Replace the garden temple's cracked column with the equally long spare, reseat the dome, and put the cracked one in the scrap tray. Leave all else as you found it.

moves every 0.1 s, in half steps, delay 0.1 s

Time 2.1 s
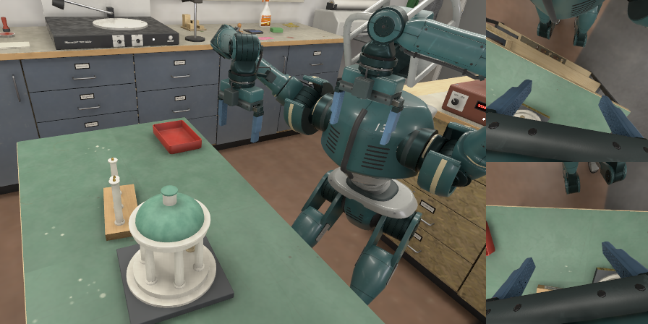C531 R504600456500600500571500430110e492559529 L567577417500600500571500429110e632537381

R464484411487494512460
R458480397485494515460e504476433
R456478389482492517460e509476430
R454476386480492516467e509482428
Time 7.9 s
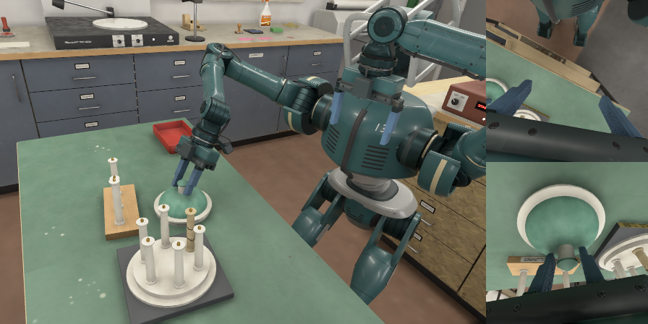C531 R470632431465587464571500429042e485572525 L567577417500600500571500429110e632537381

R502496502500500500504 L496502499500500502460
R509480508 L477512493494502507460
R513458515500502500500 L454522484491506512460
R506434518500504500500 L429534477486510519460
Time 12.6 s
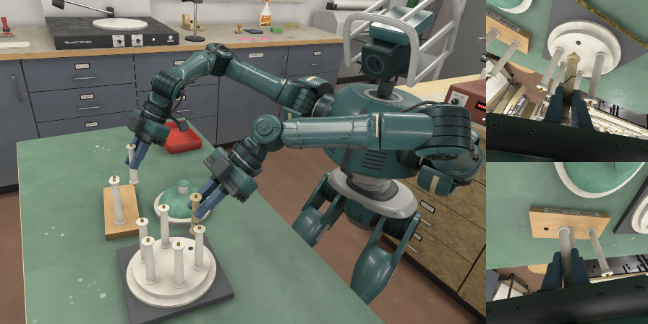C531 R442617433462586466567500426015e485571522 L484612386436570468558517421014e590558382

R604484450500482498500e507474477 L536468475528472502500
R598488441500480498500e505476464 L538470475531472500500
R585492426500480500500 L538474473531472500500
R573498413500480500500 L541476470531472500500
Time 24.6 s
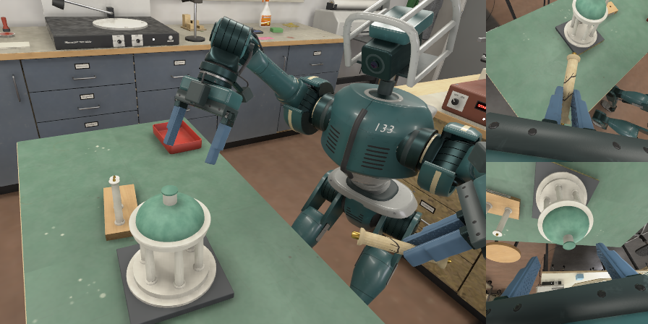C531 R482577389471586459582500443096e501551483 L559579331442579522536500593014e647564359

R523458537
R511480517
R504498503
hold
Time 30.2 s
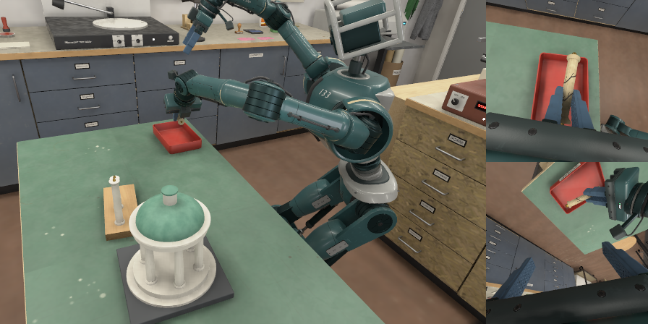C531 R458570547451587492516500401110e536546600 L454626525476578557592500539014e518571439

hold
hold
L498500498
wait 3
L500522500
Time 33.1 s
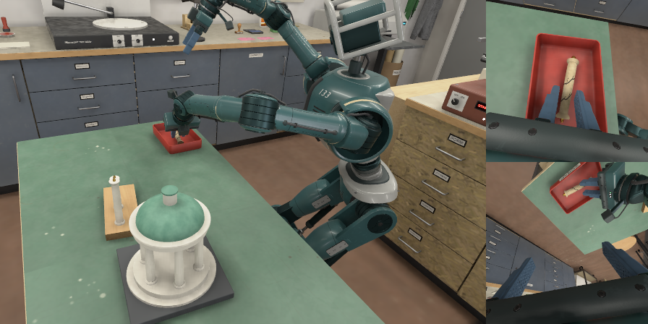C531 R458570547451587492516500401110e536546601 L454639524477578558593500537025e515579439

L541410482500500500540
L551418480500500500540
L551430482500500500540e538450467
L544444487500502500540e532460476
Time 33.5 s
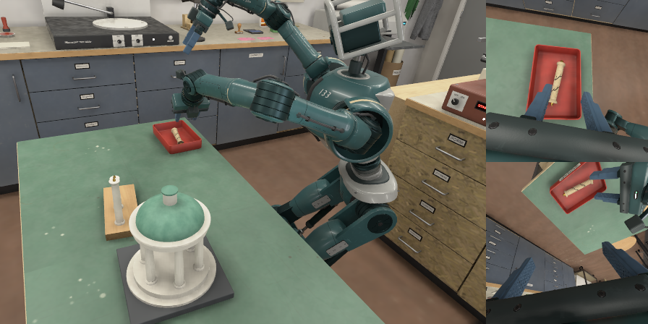C531 R458570547451587492516500401110e536546601 L462621520477578558593500537053e521568432

L524468493500502498540
L509488496500500498540
L500502500500500500534
hold
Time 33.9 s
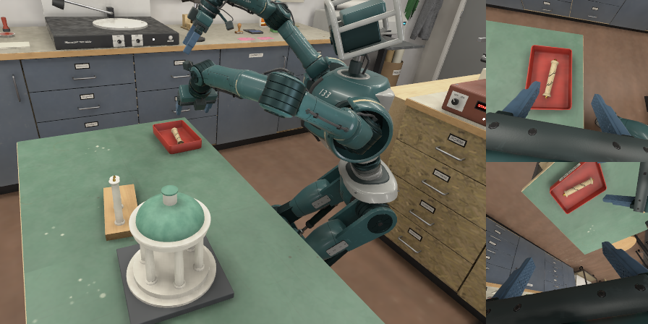C531 R458570547451587492516500401110e536546601 L467616519477578558593500537089e526563428

hold
L500500500
hold
hold
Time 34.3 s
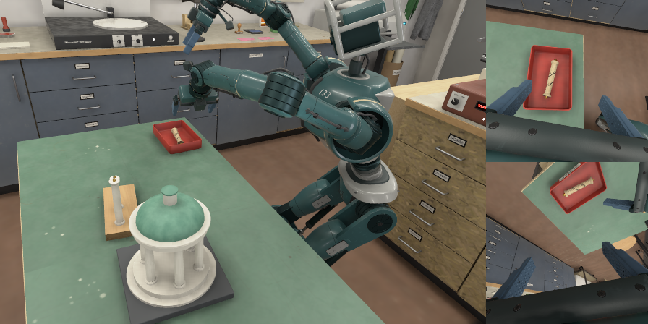C531 R458570547451587492516500401110e536546601 L467616519477578558593500537109e526563428

hold
hold
hold
hold
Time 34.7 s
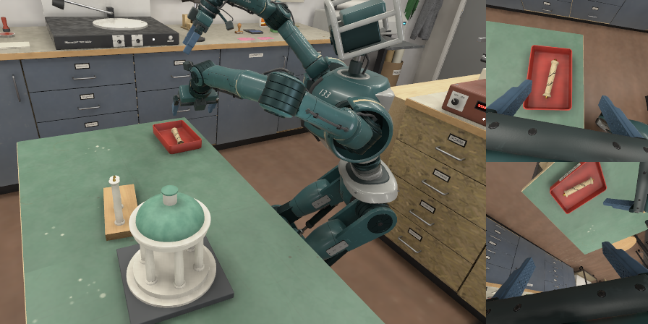C531 R458570547451587492516500401110e536546601 L467616519477578558593500537109e526563428

hold
hold
hold
hold
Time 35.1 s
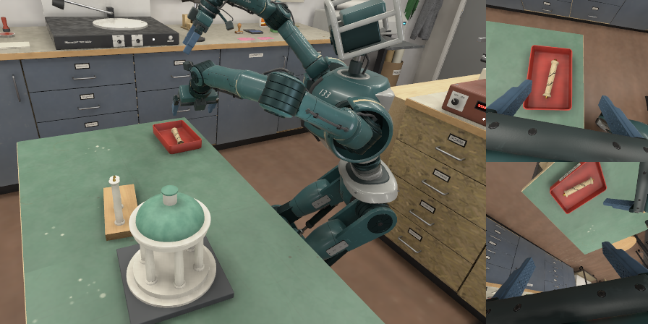C531 R458570547451587492516500401110e536546601 L467616519477578558593500537109e526563428

done
